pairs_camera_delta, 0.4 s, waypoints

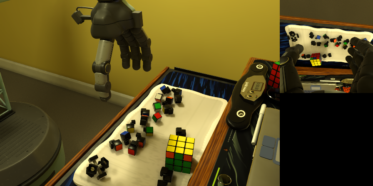R -42 -42 661, 10 86 51, 43 -50 75, 127, tips 0 -78 176, 30 73 178, 0 73 178, -30 73 178. Camera 487, 0 -85 -53

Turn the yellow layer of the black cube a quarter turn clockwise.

position x=+25 y=+26 z=-22 rotation rx=-1.8 ry=+0.3 rz=-7.2 grip=-27 thumb thumb_x=+0 thumb_y=+12 thumb_z=-1 index index_x=+0 index_y=-17 index_z=+0 middle middle_x=+0 middle_y=-17 middle_z=+0 ring ring_x=+0 ring_y=-17 ring_z=+0
